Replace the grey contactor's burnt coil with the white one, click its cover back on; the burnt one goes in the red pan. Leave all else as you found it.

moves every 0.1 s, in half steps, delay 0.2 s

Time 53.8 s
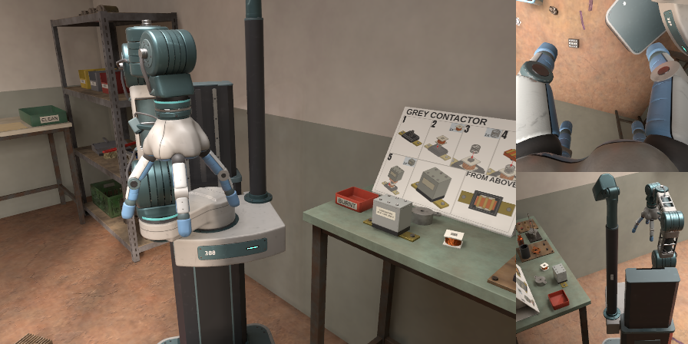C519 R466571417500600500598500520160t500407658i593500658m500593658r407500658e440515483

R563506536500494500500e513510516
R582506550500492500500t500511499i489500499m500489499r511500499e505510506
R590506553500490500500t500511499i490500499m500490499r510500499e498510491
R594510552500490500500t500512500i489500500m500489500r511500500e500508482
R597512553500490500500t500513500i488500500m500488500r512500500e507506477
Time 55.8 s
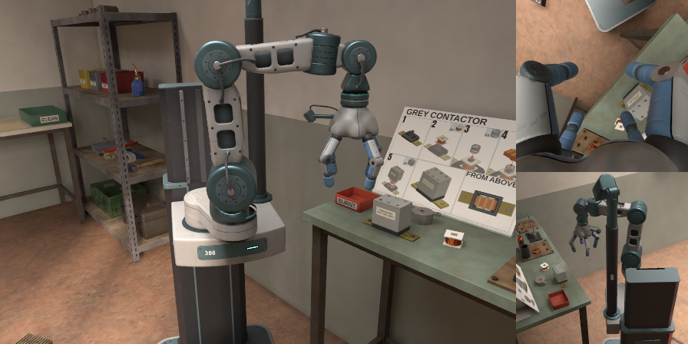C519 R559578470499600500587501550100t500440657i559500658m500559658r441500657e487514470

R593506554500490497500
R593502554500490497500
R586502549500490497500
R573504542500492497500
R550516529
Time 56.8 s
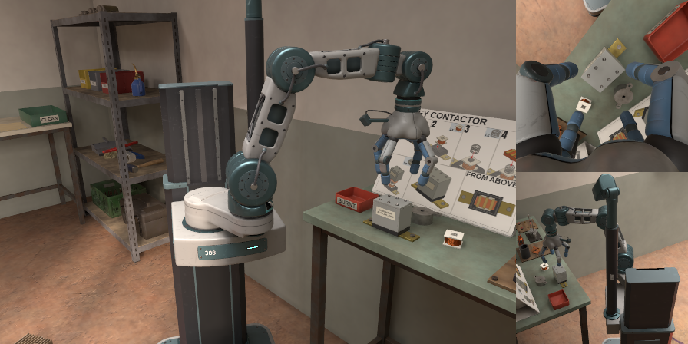C519 R591586488499600500580501560100t500440657i559500658m500559658r441500657e520519479

hold
R488504504500496497500
R479512506500494497500t500505500i495500500m500495500r505500500
R483536504500496500500
R493562501t500505500i495500500m500495500
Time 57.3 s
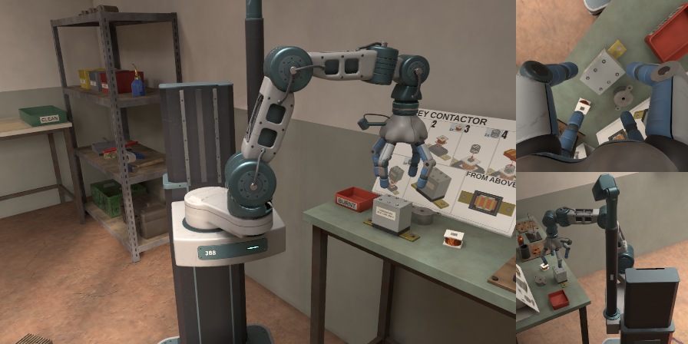C519 R589588489501600500579500561098t500441657i559500658m500559658r442500658e517518479

R500576500t500506499i490500499m500490499r509500499
R500572500t500501500i499500500m500499500r501500500
R499560498
R500544500
R500522500
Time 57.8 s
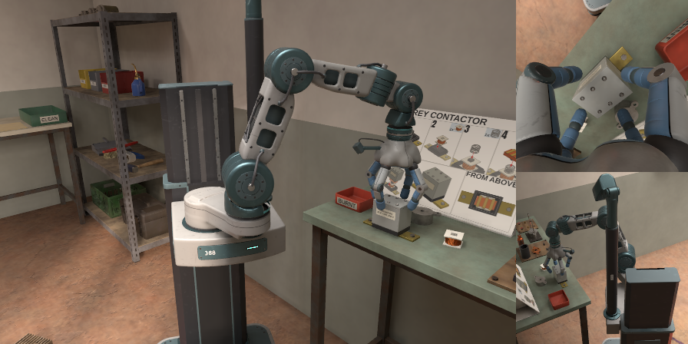C519 R588605489500600500578500562086t500447657i552500657m500552657r448500657e520519478

hold
hold
Rt500505500i495500500m500495500r505500500
hold
Rt500505500i495500500m500495500r505500500
Rt500505500i495500500m500495500r505500500
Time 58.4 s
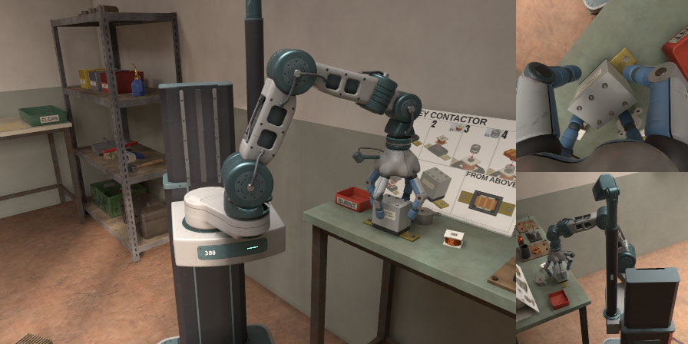C519 R588608489500600500578500562084t500449657i552500658m500552658r448500658e521520478

Rt500505500i495500500m500495500r505500500
Rt500505500i495500500m500495500r505500500
Rt500505500i500500499m500495500r501500500
Rt500505500i501500500m500495500
Rt500505500m500495500
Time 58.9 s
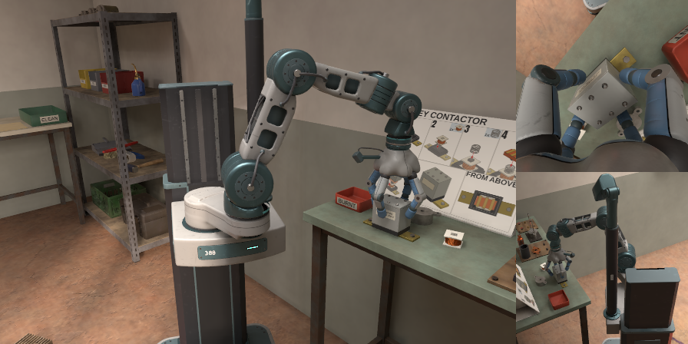C519 R588608489500600500578500562070t500456657i548500658m500545658r453500658e521520478

Rt500505500m500495500
Rt500505500m500495500
Rt500500501m500495500
Rt500499500m500495500
Rt500502499i498500499m500499499r502500499
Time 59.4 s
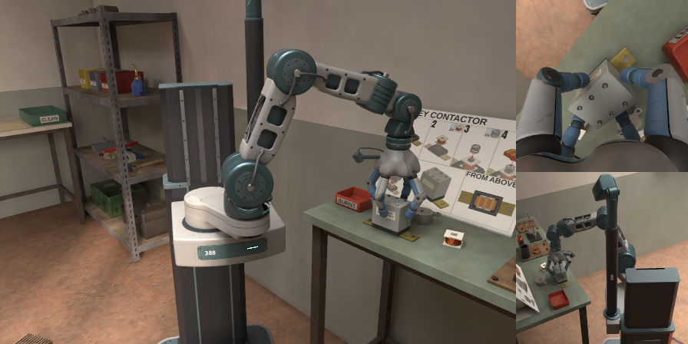C519 R588608489500600500579500562056t500463658i549500658m500538658r453500658e521520478

Rt500514495i481500495m500484494r518500495
Rt500524490i465500488m500469485r534500487
R498496501t500530486i455500481m500458477r545500480
R498478501
R500454500
R500424500i457500481
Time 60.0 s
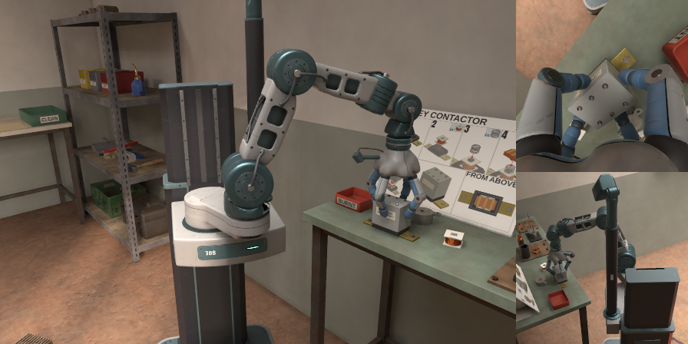C519 R588607489500600500578500562051t500465656i546500657m500535657r456500657e520520478

R497408503
R477410513
R456432525
R438480541
R424526549
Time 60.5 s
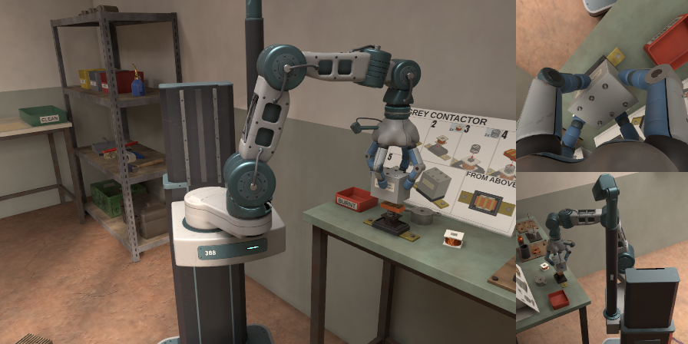C519 R584586492501600500579500562051t500465656i546500657m500535657r456500657e512516478

R418552549
R421560546
R435566540
R448570532
R465566521
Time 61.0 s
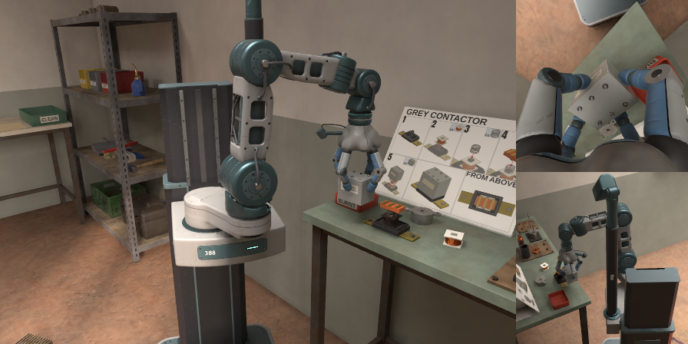C519 R564599504501600499579500562051t500465656i546500657m500535657r456500657e500514477

R480556511
R491542505
R496528501
hold
R500502500
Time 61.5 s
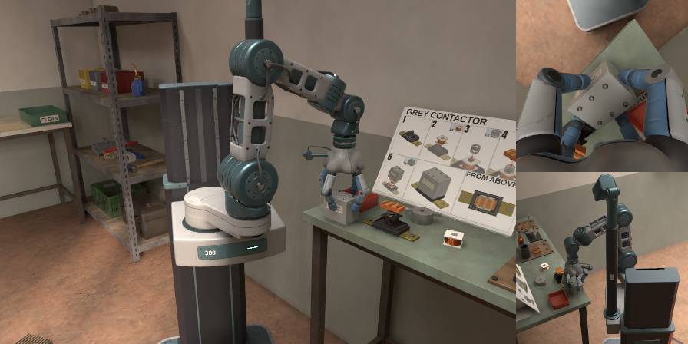C519 R559613507500600500578500562051t500465656i546500657m500535657r456500657e502515478

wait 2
Rt500515495i477500493m500478491r523499493
Rt500499500i499500500m500499500r499500500
Rt500498500i502500500m500502500r498500500
Rt500496500i504500500m500504500r496500500
Rt500487500i510500500m500515500r490500500
Rt500479500i517500500m500522500r483500500
Rt500485500i511500500m500517500r490500500
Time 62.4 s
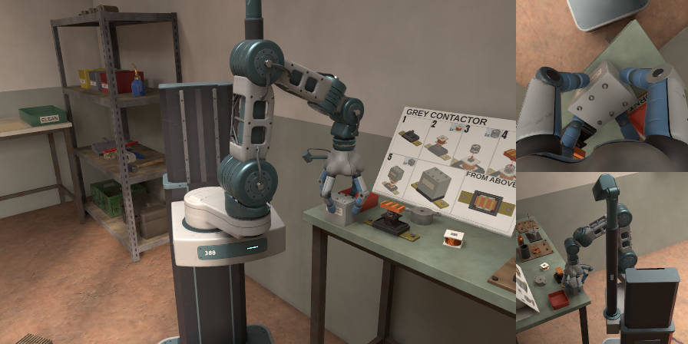C519 R559613507500600500578500562057t500461657i549500657m500537657r453500657e502515478

Rt500493500i502500500m500509500r498500500
Ri495500500m500502500
hold
R500492500
R500474500
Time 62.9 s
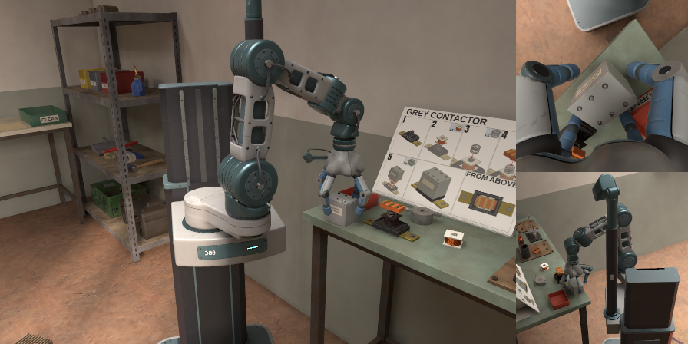C519 R559613507500600500578500562094t500443657i559500657m500556657r442500657e502515478

R503448497
R506424495
R526426484t500512500i488500500m500488500r512500500
R557452466
R580484450t500512500i488500500m500488500r512500500
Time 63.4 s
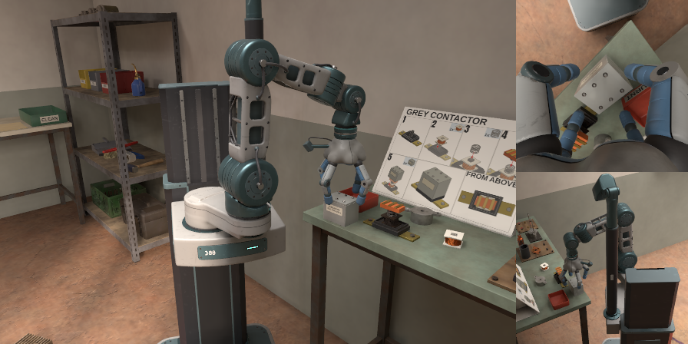C519 R560600507501600500579499562093t500444657i556500657m500556657r443500657e498514476

R588504446t500503500i494500499m500494499r506500499
R582512449t500512497i480500495m500480495r520500495
R573512453t500504500i493500499m500493499r507500499
R559510462t500511498i484500496m500484496r516500496
R541508474t500495502i508500503m500509503r492500503
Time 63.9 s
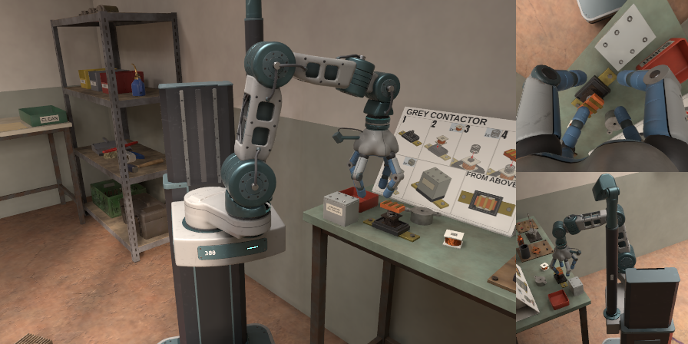C519 R580598494499600500579500562056t500461656i536500655m500536655r464500655e514517479

R525506487
Ri511500503m500511503r489500503
hold
hold
hold
